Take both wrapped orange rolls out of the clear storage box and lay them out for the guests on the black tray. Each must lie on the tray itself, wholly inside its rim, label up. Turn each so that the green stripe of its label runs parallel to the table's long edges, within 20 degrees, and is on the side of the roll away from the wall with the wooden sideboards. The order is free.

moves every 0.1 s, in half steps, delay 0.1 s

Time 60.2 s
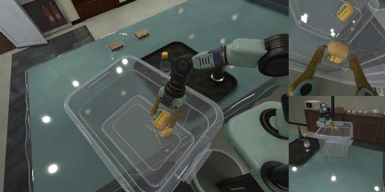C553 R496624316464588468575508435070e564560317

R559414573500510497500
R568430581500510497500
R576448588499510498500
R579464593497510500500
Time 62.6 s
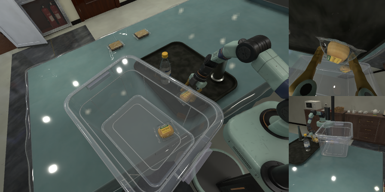C553 R533673372457588482545504411070e574584351

hold
hold
hold
hold
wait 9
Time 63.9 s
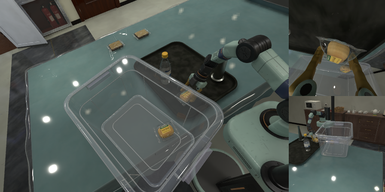C553 R533673372457588482545504411070e574583351

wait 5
R500512500
R500524500
R498536501
R498538501500500503500
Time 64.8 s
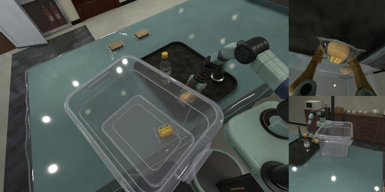C553 R533677372457588482545504411070e573585352

R501532502
R501520502
R500508500
R500502500502500499500
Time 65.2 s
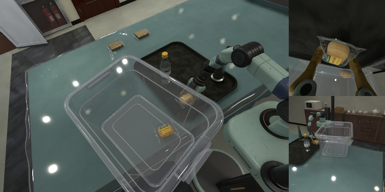C553 R533682372456588482545505411070e573591353

R500500500
hold
hold
hold
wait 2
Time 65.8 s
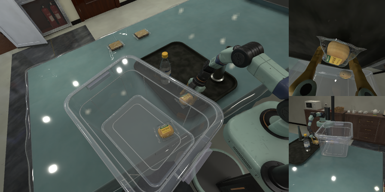C553 R533682372456588483545505411070e573591353

hold
hold
hold
hold
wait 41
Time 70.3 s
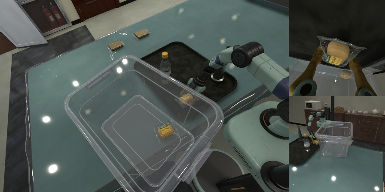C553 R533682372456588483545505411070e573591353

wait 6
R500500500500500500530
hold
hold
hold
hold
hold
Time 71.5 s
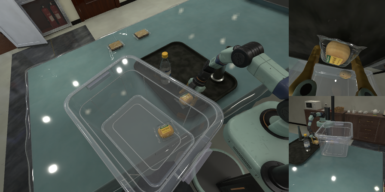C553 R533682372456588483545505411099e573591353

R502494499
R504472499
R507444499500498497500
R505414496502494496500
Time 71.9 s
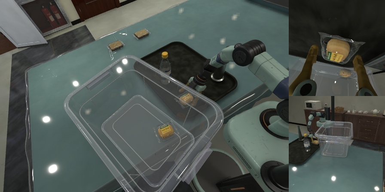C553 R534679372456588483546505411100e573589353

R499392488502492493500
R493380481503488490500
R490374477503486488500
R489374476503486488500
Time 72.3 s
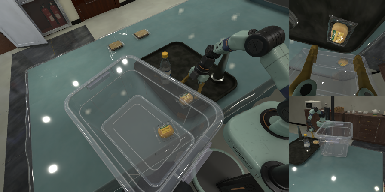C553 R533656369462591482552505414100e574573346

R486374475503486488500
R485374474502486486500
R482376471502486486500
R473380462503486488500
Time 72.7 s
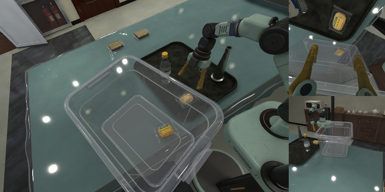C553 R530630364473595482560502420100e575562335

R462390451504488489500
R447412435507490489500
R433440420510494490500
R424482412513500490500
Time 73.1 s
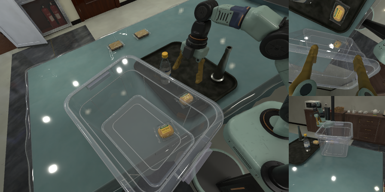C553 R522610353482597485566500425100e571560329

R421522412514506492500
R433564423512512493500
R445592436509518493500
R461610449508522494500
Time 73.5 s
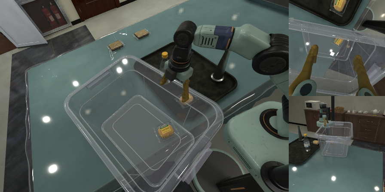C553 R507616336489599496562503421100e562562320

R468618459506522495500
R476624466506524495500
R478624469506524495500
R482622473505522496500
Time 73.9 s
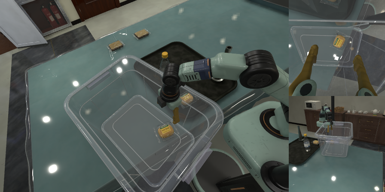C553 R501641328495600502548505412100e554569315

R486614478503520498500
R491600485503516500500
R493584491503512500500
R496566495
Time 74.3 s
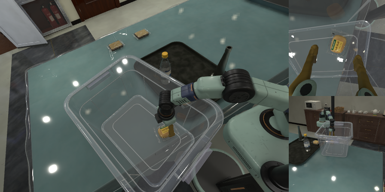C553 R499663324498600506537506407100e546580313

R499546498
R499524498
hold
hold
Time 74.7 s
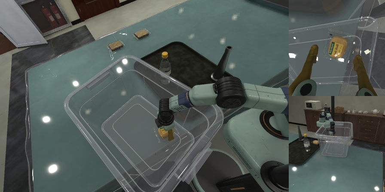C553 R498671323498600506535507407100e544587313

R500502500500502500500
R500508500
R502518499500504500500
R502532499
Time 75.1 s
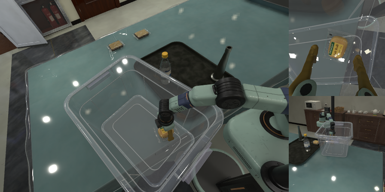C553 R498672323498600506534507406100e544588313

R500542500500504500500
R498544501
R498540501
R500530503
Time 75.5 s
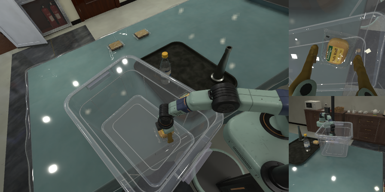C553 R498681323498600506532507405100e542594313

R500518503
hold
R500502500
hold
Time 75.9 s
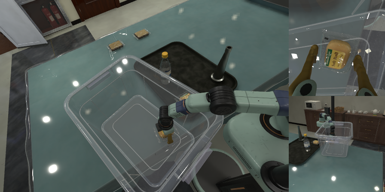C553 R498684324498600506532507405100e542598313

hold
R500500500500500500469
hold
hold
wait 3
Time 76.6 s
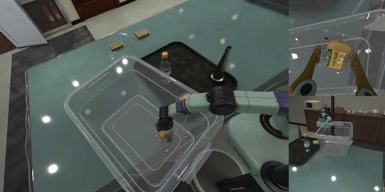C553 R498684324498600506532507405070e542598313

R500486497
R499460496
R497428492501498502500
R493400488
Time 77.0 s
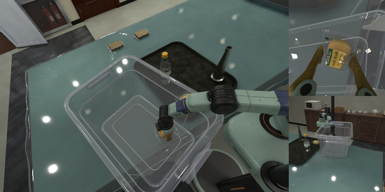C553 R498681323498600506532507405069e542595313

R489382483503498500500
R488374481502496499500
R491372485502496499500
R497370490503496500500
